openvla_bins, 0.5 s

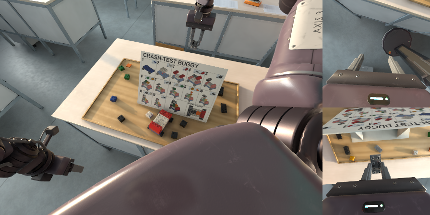R 163 -314 619, -1 51 86, -96 -26 15, 25. L -333 216 467, 0 51 86, 99 13 -8, 74. Base. Head -30 59. Camera 680, 0 -51 -86

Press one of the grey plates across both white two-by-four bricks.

63 164 79 128 136 139 30 128 128 128 128 128 128 171 128 128 128 128 128
